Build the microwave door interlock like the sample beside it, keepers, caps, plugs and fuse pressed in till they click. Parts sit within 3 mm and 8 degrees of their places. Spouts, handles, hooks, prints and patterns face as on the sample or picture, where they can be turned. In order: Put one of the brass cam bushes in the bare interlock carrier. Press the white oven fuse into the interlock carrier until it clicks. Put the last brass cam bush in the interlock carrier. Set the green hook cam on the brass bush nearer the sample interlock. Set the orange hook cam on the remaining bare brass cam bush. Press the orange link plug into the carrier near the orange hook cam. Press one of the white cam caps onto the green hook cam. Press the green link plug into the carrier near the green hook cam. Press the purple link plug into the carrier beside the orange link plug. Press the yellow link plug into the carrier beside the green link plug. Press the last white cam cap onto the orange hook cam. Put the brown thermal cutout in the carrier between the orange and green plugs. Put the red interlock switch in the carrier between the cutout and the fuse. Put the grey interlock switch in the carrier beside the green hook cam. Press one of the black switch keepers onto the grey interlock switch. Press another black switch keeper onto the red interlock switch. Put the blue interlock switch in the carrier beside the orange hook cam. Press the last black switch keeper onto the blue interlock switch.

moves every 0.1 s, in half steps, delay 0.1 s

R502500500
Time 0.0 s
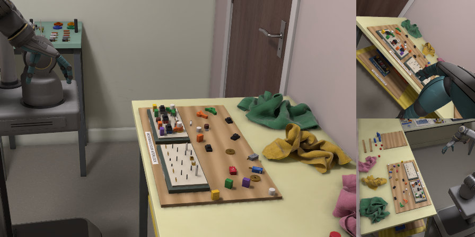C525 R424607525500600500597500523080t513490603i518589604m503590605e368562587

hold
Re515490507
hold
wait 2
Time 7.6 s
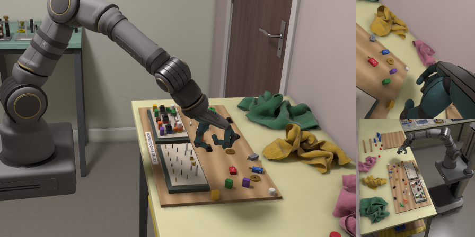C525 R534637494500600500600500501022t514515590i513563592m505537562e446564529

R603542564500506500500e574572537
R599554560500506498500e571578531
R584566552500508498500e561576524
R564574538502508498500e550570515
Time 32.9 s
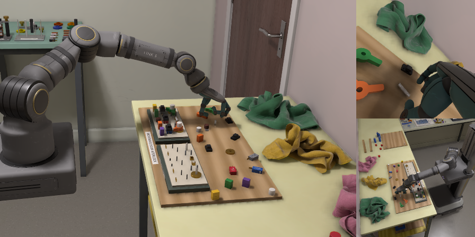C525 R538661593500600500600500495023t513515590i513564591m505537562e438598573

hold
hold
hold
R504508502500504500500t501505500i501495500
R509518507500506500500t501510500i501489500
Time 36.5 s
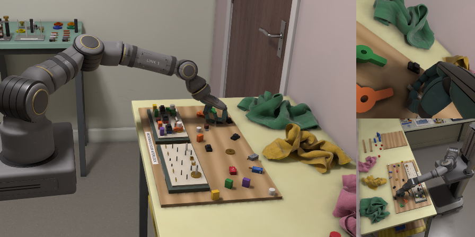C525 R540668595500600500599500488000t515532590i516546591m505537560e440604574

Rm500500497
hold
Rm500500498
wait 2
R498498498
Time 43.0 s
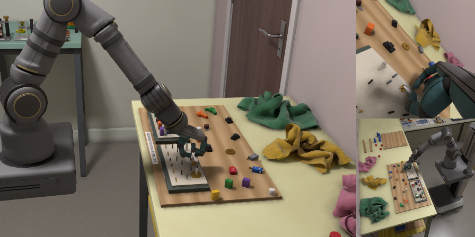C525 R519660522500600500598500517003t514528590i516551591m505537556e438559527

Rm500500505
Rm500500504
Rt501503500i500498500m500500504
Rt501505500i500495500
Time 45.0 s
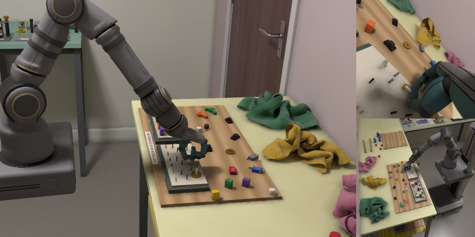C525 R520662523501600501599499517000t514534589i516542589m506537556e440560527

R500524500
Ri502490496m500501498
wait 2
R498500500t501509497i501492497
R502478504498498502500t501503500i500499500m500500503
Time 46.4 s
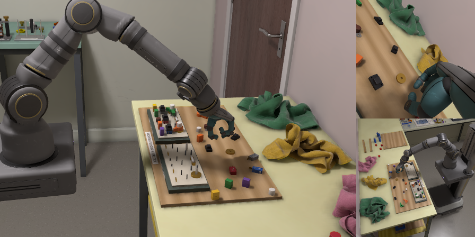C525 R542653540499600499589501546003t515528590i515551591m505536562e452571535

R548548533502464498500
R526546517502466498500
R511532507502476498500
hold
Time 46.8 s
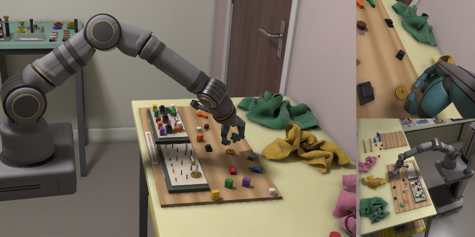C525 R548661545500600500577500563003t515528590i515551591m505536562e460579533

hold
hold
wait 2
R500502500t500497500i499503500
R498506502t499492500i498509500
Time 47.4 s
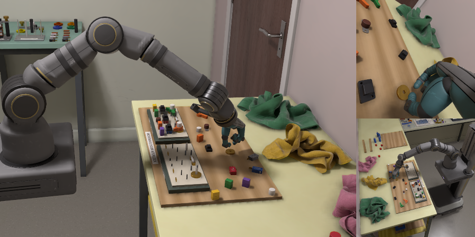C525 R548662545500600500577500564004t515527590i515551591m505536562e461580533

R498510502t499488501i499512500
R498512504i499509500
R498512504t499494500
R498512504
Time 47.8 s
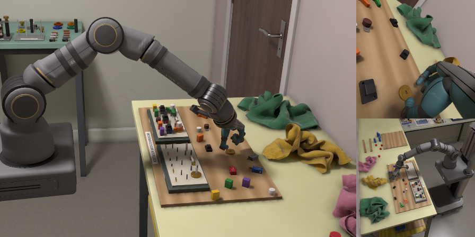C525 R548664546500600500577500564020t514516591i514563592m505536562e461580533

R496512504
R498512504
R498510502
R498510502
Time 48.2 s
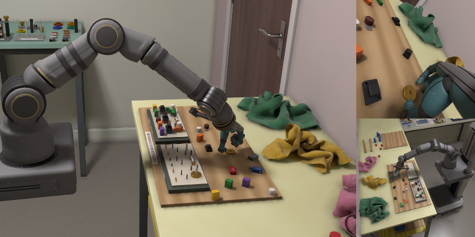C525 R548666546500600500577500564022t513515591i514563592m505536562e462581533

R498512500
R498516500
R500514500
hold
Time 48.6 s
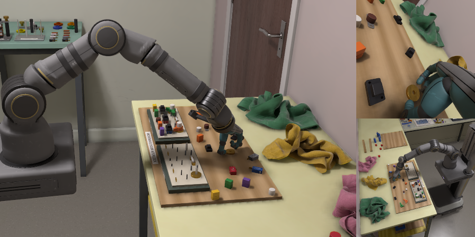C525 R548668547500600500577500564022t513515591i514563592m505536562e462582533

hold
Rt501503500i500498500
Rt501505500i501495500
hold
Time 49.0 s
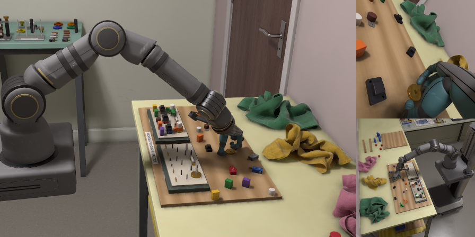C525 R548668547501600500577499564020t514516590i514562591m505536562e462582533

Rt501504500
Ri500496501
Ri500496501
Rt500502500i500495500
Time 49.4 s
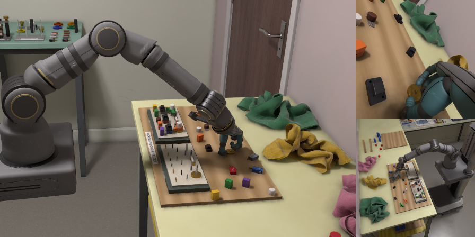C525 R548668547501600500577499564014t514520591i514558591m505536562e462582533

Rt500503500i501495500
Rt500501499i501498499
Rt500505498i501494498m500500498
Rt501510496i502490495m500500497
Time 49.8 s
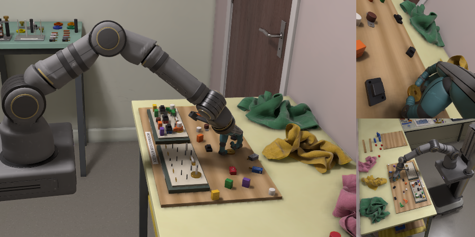C525 R548668547501600500577499564013t514521590i515557591m505536562e462582533

hold
Rt501512496i502488495m500500497
hold
Rm500500497
hold
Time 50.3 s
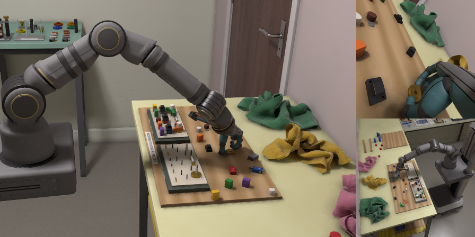C525 R548668547500600500577499564012t514521590i515557591m505536557e462582533

hold
R500498498m500500497
R500492498
R500486498
R500478500t501508497i500492497m500501498
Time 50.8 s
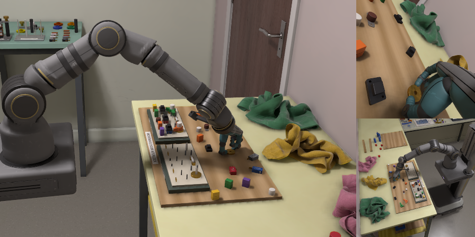C525 R548667547500600500577500564012t514521591i515556591m505536554e462581533

R500468500t501505498i500495499
R498456498500498500500
R485442495500492500500i501495498
R467434493500488500500e466458499
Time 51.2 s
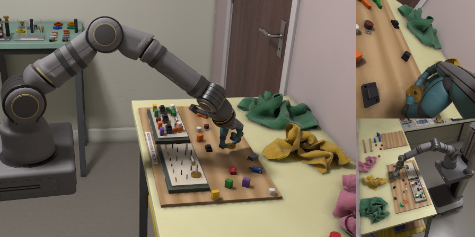C525 R547661546500600500576500565013t515521591i514556592m505537553e460578533

R438440486500484500500
R412454483500484502500
R395474476500484502500t500506497i501494497
R391490477500484502500t500507497i501492497
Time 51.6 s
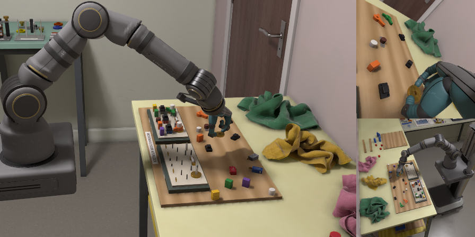C525 R534652544500600500569499572013t515521591i514556592m505537553e449567531

R399504480500482500500t500509496i501491496
R414514483500482500500t501510496i502490496
R438522486498482502500t501511495i502489495
R459526490498484502500t501512495
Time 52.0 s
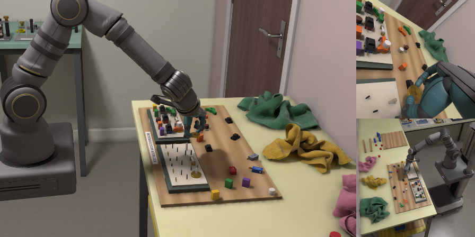C525 R518653541501600500561499579013t515521591i515556592m505537553e441561526

R479520494t500510496i501490496
Rt500506497i501494497
Rt500505498i501495498
hold
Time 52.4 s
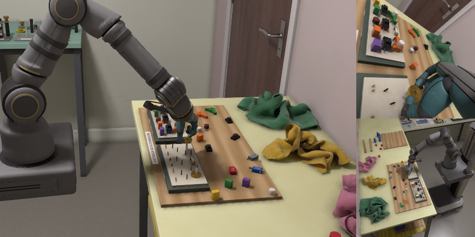C525 R515656540500600500558500582013t515521591i514556592m505537553e441561526

hold
R502502500
R500504500502500500500
R500506500
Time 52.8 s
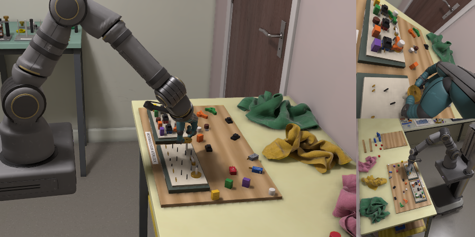C525 R515656540500600500558500582013t515521591i514556592m505537553e442561526

R500508498502500498500
R500508500
R500508500
R502508500
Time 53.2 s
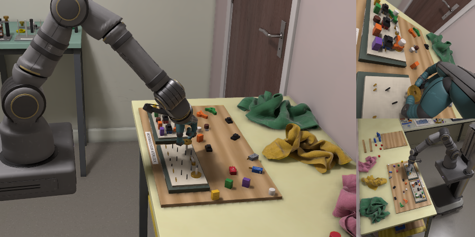C525 R515658540501600501558499582013t515521591i514556592m505537553e442561526

R502508498
hold
hold
R500500500
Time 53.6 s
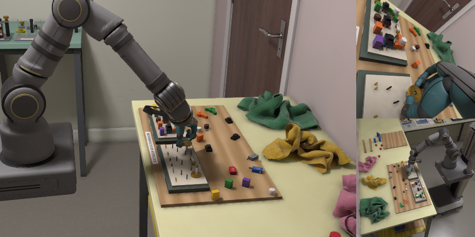C525 R515659540501600501558499582013t515521591i514556592m505537553e443562526

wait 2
R500504500
R500510500
R500512498
R502512498
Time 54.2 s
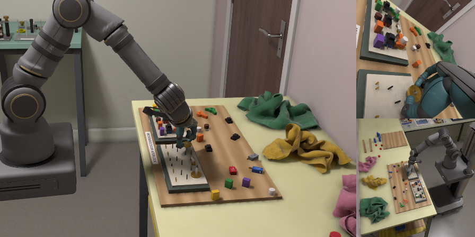C525 R515660540501600501558499582013t515521591i514556592m505537553e444562526

R502512500
R502514500
R500514500
R500512498
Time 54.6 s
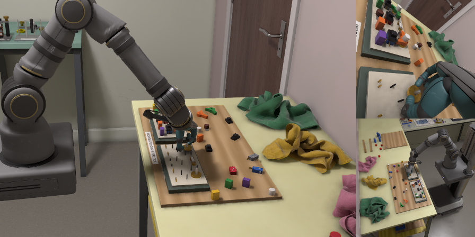C525 R515663540501600501558499582012t515522591i515556592m505537553e445563526

R502508498
hold
Rt499506498i501493497
Rt499507498i501492497
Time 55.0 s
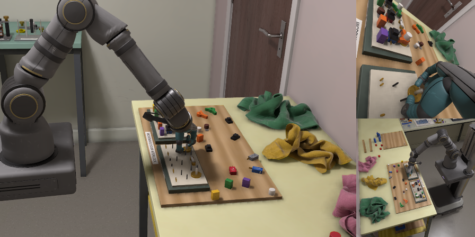C525 R515664540501600501558499582012t515522590i514556592m505537553e446564526

Rt499508497i501491496
Rt499507498i501493497
Rt500502499i501497499
Rt500499500i500501500
Rt500498500
Rt500497500i500502500
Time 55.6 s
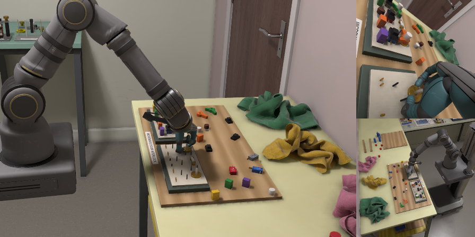C525 R515664540501600501558499582013t515521590i515557592m505537553e446564526

R500500500t500497500i500503500
Rt499496500i499505500
Rt499498500i499505500
Ri499504500
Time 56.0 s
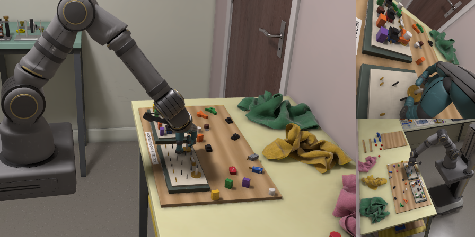C525 R515664540501600501558499582019t515517590i514560592m505537553e446564526

hold
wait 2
R500498500
R500484500
R500466500i500499500m500500502
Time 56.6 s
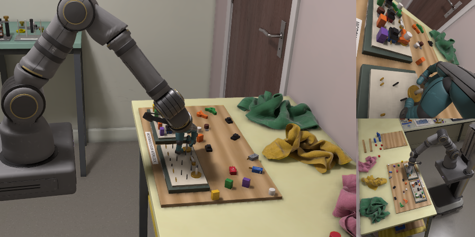C525 R515664540501600501558499582021t515517590i513563591m505537553e445563526

R502448498m500499505
R500440498t499500500m500500505
R502444500498500502500m500500505
R502454500m500500505
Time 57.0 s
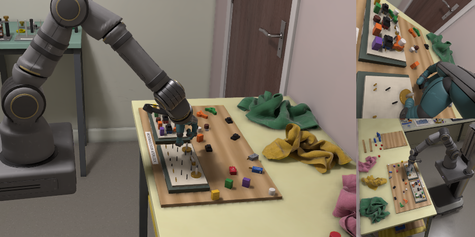C525 R515655540501600501558499582020t514517590i514562591m505537557e440560525

R502472500
Rm500500503
hold
hold
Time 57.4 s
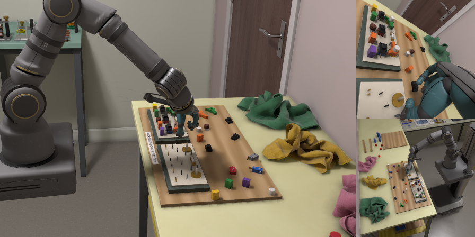C525 R515650540500600500558500582020t514517590i514562591m505537562e438559525

hold
Rt500498503i499502504
Rt500491510i498511511
Rt500481513i499520512
Rt501476509i500522507
Rt500483504i501514502
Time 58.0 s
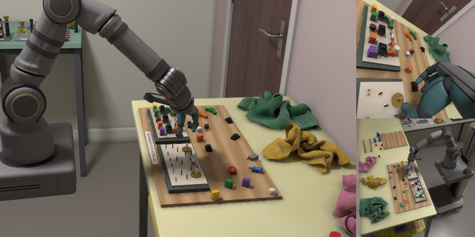C525 R515650540500600500558500582042t514504602i512579604m505537562e438559525

Rt499491500i501506499
Rt499496500
hold
hold
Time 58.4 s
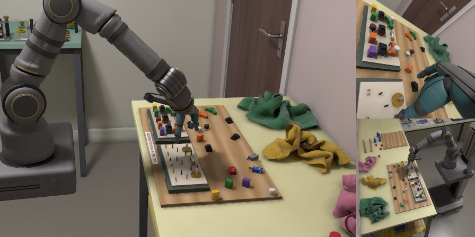C525 R515650540500600500558500582060t513490603i513589604m505537562e438559525

hold
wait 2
R506492519t499507502i500488502
R514486541t499513502i500483502e502504520
R524484574500498500500t500512501i500484501
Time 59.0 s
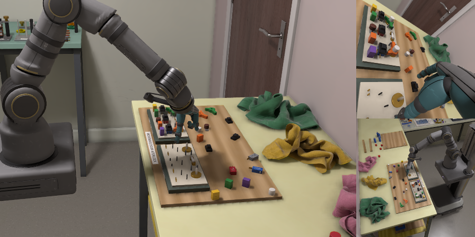C525 R516650542500600500558500582054t513492604i513582605m505537562e438559526

R532490595t500509500i500488500
R537494611t500505499i500489500
R540496619t500504498i500495500
R540498623t500508499i500495500
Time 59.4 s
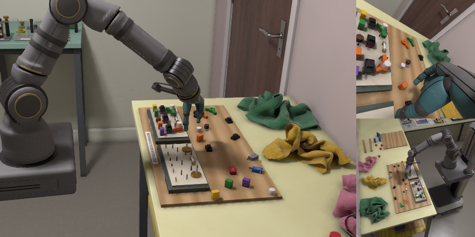C525 R521648558500600500557500582034t513505605i513566605m505537562e442563533

R541500625t500510500
R541500625t500501500i500496500
R540500623502498500500t500507499i501490498m500500498
R540498623t500503500i500499500m500499500
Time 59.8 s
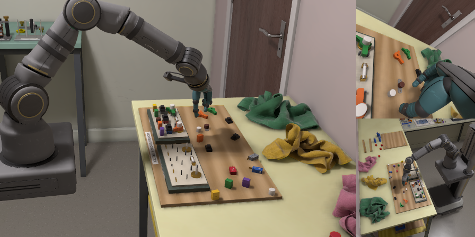C525 R528648581500600499557501582025t513512605i513562605m505537562e447570543

R540500623t500504500i500502500m500500501
R542504622m500500501
R540512619
R535526603t500501500
